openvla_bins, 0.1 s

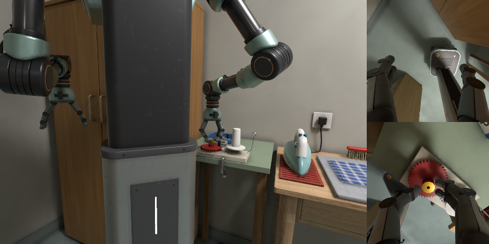R 133 78 958, 0 98 17, 97 -4 26, 29, tips 0 -23 145, 12 23 147, -12 22 147. L -478 9 815, -2 99 17, 94 -4 34, 126, tips 0 75 145, 12 -74 147, -12 -74 147. Base. Camera 315, 2 -98 -17

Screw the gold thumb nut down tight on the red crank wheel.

128 128 128 128 88 121 59 128 128 128 128 128 128 128 128 128 128 128 128 128 128 128 255 128 128 128 128 128 128 128 128 128 128 128 128
